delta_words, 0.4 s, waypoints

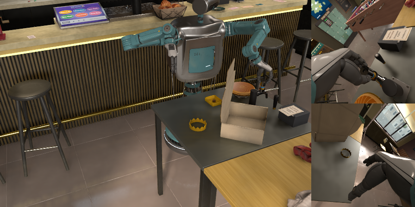R 84 727 1682, 0 100 0, 6 0 -100, 96, tips 15 -12 123, 21 106 124, 4 106 125. L 639 833 1670, 0 100 0, -100 0 4, 27, tips 14 -25 124, 24 -66 125, 6 -67 125. Base. Camera 997, -2 50 86, 100 3 0

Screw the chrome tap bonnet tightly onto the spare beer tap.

R right 0 L down 10 close 15t503480494i498510497m500510496
